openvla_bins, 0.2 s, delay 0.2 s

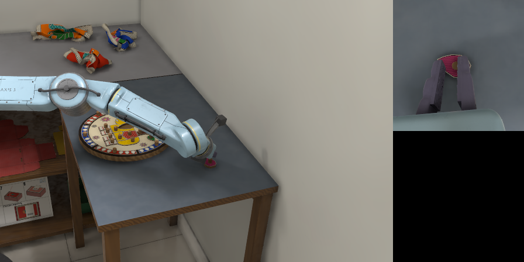R 46 66 1383, 35 25 91, 85 32 -41, 18. Base. Camera 831, 6 -85 -53

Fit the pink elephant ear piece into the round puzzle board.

128 133 131 128 128 129 63 128 128 128
